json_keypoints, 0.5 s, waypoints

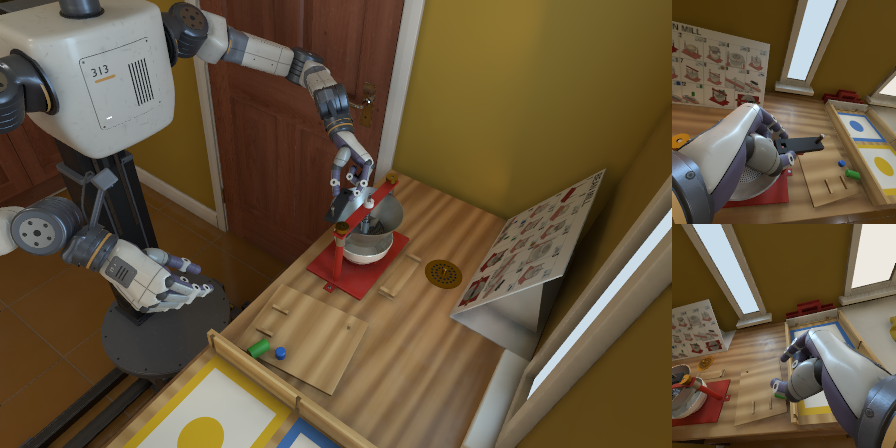R 559 -222 1116, 26 72 -64, 94 -34 0, 18, tips 15 24 124, 15 70 125, 6 43 74, -10 40 66, -22 39 60. L 602 150 1076, 16 -74 -65, -98 -21 0, 10, tips 15 -29 124, 15 -65 125, 7 -45 63, -10 -43 56, -22 -42 51. Base. Camera 960 -500 1686, -36 63 -69, 83 55 8
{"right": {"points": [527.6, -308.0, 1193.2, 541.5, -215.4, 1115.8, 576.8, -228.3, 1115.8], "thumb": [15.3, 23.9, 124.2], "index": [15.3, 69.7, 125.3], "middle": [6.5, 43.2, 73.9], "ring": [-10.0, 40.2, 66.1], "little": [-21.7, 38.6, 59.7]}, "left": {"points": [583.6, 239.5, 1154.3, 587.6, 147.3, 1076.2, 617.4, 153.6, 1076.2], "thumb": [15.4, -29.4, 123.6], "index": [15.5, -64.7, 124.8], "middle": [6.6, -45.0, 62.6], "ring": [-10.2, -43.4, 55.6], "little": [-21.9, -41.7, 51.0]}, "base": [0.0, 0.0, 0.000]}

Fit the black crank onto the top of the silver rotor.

{"right": {"points": [528.0, -308.0, 1193.1, 541.7, -215.3, 1115.7, 577.3, -228.4, 1115.6], "thumb": [15.4, 23.7, 124.2], "index": [15.1, 68.8, 125.3], "middle": [6.4, 43.5, 73.6], "ring": [-10.0, 40.1, 66.1], "little": [-21.0, 39.4, 58.9]}, "left": {"points": [630.0, 305.4, 1147.3, 620.9, 213.4, 1070.1, 640.9, 213.6, 1070.2], "thumb": [16.8, -45.4, 118.6], "index": [17.8, -49.4, 119.4], "middle": [6.6, -44.2, 63.2], "ring": [-10.3, -43.1, 55.5], "little": [-21.2, -40.9, 51.7]}}
